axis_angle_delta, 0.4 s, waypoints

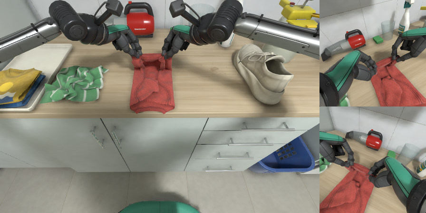R 576 -23 991, 4 45 -89, 99 12 11, 0, tips 16 43 122, 23 56 124, 6 55 124, -10 43 56, -22 42 51. L 576 78 993, 4 -47 -88, -99 11 -10, 0, tips 17 -45 122, 23 -57 125, 6 -53 123, -10 -43 56, -22 -42 51. Base. Head 0 46. Camera 127 0 1294, 61 0 -79, 0 -100 0

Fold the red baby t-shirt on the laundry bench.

right position: 0.3 0.0 -0.3; rotation: -0.13 0.95 -0.27 0.2; thumb: 0.0 0.3 -0.1; index: 0.0 -0.2 -0.1; middle: 0.0 -0.2 -0.1; ring: 0.0 0.0 0.0; little: 0.0 0.0 0.0
left position: 0.3 0.0 -0.2; rotation: 0.13 0.96 0.25 0.2; thumb: 0.1 -1.3 -0.5; index: -0.2 1.0 -0.4; middle: 0.0 0.5 -0.3; ring: 0.0 0.0 0.0; little: 0.1 0.1 0.1
base: -2.6 -0.1 0.0
